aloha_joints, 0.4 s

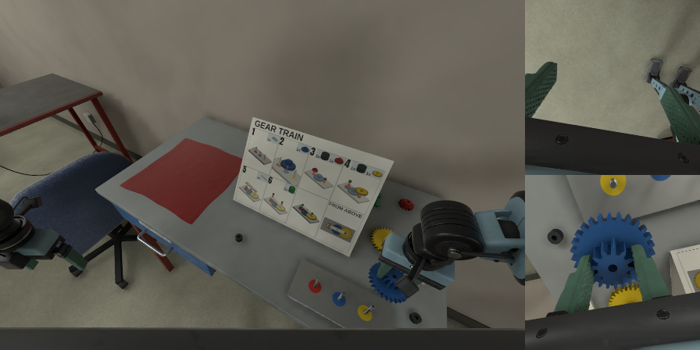R joints 102 68 -117 134 -109 71 -80, 300 -296 915, 1 -1 -100, 52 85 0, 40. L joints 48 87 -57 110 80 -72 24, 334 493 910, -1 0 -100, 0 -100 0, 110. Torso joints 502. Base. Head 0 45. Camera 116 0 1429, 71 0 -71, 0 -100 0
[0.837, 1.514, -0.995, 1.917, 1.398, -1.260, 0.416, 1.00, 1.784, 1.189, -2.044, 2.330, -1.906, 1.244, -1.394, 0.37, 0.502, 0.000, 0.000, 0.000, 0.001, 0.787]

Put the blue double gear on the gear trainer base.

[0.836, 1.514, -0.996, 1.918, 1.397, -1.259, 0.418, 1.00, 1.733, 0.879, -2.013, 2.365, -1.940, 1.268, -1.089, 0.27, 0.502, 0.000, 0.000, 0.000, 0.001, 0.786]
